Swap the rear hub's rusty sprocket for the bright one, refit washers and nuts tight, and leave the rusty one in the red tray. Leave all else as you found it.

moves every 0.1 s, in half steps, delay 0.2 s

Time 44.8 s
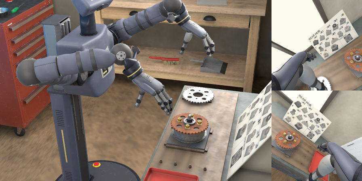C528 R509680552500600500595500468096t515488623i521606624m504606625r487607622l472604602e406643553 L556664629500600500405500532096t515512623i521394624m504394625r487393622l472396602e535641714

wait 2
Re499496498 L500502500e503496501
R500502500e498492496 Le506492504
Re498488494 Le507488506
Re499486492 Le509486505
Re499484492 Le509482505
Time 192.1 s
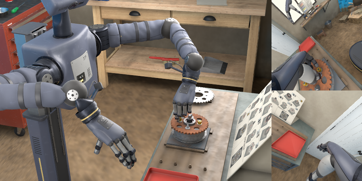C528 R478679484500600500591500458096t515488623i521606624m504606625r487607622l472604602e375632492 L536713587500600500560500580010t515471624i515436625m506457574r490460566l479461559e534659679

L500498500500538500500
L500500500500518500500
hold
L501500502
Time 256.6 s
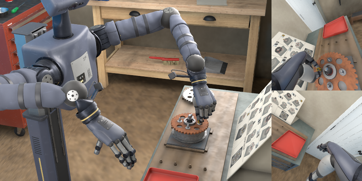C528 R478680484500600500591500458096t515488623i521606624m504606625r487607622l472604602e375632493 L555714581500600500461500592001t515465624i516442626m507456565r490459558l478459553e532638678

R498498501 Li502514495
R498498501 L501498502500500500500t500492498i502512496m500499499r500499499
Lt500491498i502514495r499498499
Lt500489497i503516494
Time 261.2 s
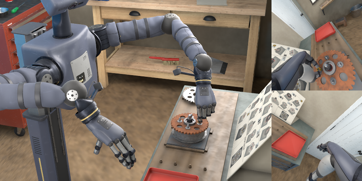C528 R478679484500600500591500458096t515488623i521606624m504606625r487607622l472604602e375632493 L555713581501600501490499600001t516465624i516442625m506456565r490459558l478459552e533643679

L499502503499464498500m500499499r500499499l500499499
R500500500 L500504500
L500504500500498500500
hold
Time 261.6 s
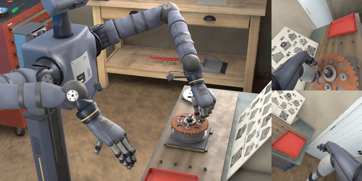C528 R478679484500600500591500458096t515488623i521606624m504606625r487607622l472604602e375632492 L555713581501600500457500590001t516465624i516442625m506455563r490458556l478458551e532635677

L500502500t501491497i501510496r500499500
L500500500t500497499i500503499
L500498500500504500500t500501500i500499500r500501500
L499498503500526500500t500502500i500498500r500501500
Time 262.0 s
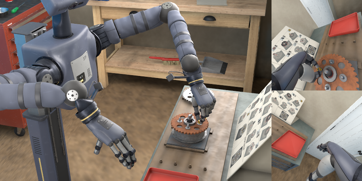C528 R478679484500600500591500458096t515488623i521606624m504606625r487607622l472604602e375632492 L555713581501600501458500591002t516466624i516441625m506455563r490457556l478458551e532635676

L500498500501548502500t500503500i500497500
L500500500501562502500e513570514
L501500502500568500500m500500501l500500501
L501500502500572500500t500502500i500499500m500500502r500501504l500501501
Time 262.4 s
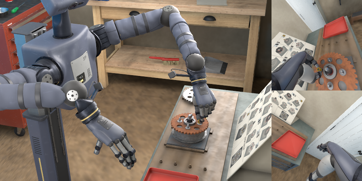C528 R478679484500600500591500458096t515488623i521606624m504606625r487607622l472604602e375632492 L555713581500600501487499599007t516468624i516438625m506455563r490458556l478458551e533644679

L500500500500582500500l501503503
L500500500500592500500i500499500m500500502r500501504
L502500499500598500500m500500502l501501502e505530415
L499500498500602500500i499500500m500503504r500500503l500500502
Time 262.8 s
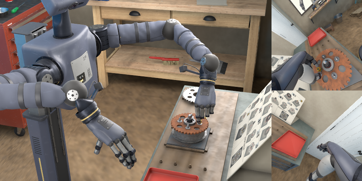C528 R478679484500600500591500458096t515488623i521606624m504606625r487607622l472604602e375632493 L555713582501600501553499585009t515470624i516437625m506455565r491460560l479461554e535656672

L499500498502602499500i499500500m500502505r499499503
L499500498502600499500m500500503r499499503l500500502e478500372
L500500500502588499500m500500503r500500502
L500498500504572498500r500500502l500500502
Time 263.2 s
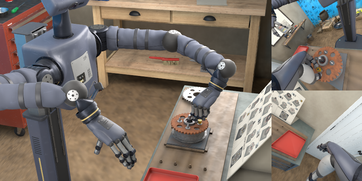C528 R478680484500600500591500458096t515488623i521606624m504606625r487607622l472604602e375632493 L555713581500600499597500526008t515470624i515437625m507457569r490459564l478460556e533659648

L501500502504552498500m500500502
L502500504503534497500i500498501m500500502r500500501l500500502
L502500504503516497500
L502500504i500496501m500499502
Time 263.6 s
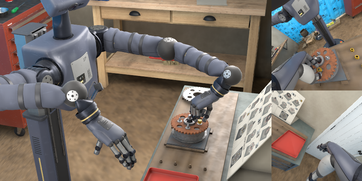C528 R478680484500600500591500458096t515488623i521606624m504606625r487607622l472604602e375632493 L555713581500600500600500492007t515470624i516439625m507458572r490459565l478461558e527660632

L502502504i499496501l501500501
R501500502 Li499495501
hold
Lt500497500i500500501m499500501r500500501
R498498501 L501506502t499496501i500502501
L501508502i500503500
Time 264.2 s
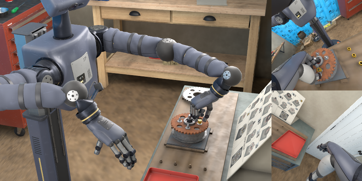C528 R478680484500600500591500458096t515488623i521606624m504606625r487607622l472604602e375632493 L555713581500600500600500492007t515470624i515439625m507457574r490459566l479461559e527660631

Lt500496500i500499500
L503506503501494497500t500498499i500501500
R503500501 L503506503501472497500t501492498i501505499m500500499r500500499
L503506503499446498500t502488496i502511497m500500497r500500497l500500497e532496571
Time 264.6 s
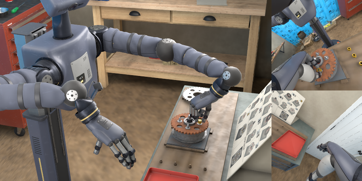C528 R478679484500600500591500458096t515488623i521606624m504606625r487607622l472604602e375633493 L555713581500600500600500492003t515467625i516442625m506457574r490459566l479461559e527660632

L503506503499420498500t502485495i502513495
L503504503499400498500m500500497r500500497
L503504503499392498500i502514495m500500497r500500497l501499498e526492632
L503502503498390501500m500500497l501499498
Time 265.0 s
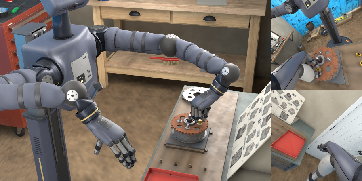C528 R478679484500600500591500458096t515488623i521606624m504606625r487607622l472604602e375632493 L555713581501600501589499546001t514465624i516442625m506456572r490459563l479461556e534659652

L501502502497392499500m500500497r500500497l501499498
L501502502497396499500m500500497r500500497l500500498e495458591
L502502504497408499500e492440562
L502504504497422499500t503487496m500500497r500499497l500500498
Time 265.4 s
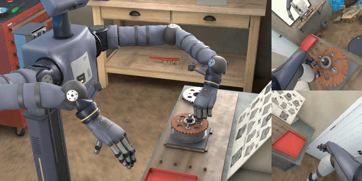C528 R478679484500600500591500458096t515488623i521606624m504606625r487607622l472604602e375632493 L555713581501600502531498595001t514465624i516442625m506456568r490459560l479459554e535654674

L502504504497430499500e488432514
R503500501 L502502504498434501500m500500497l500499498
L502504504498438501500
L501504502498454501500t501487496m500499498r499499499e490458487
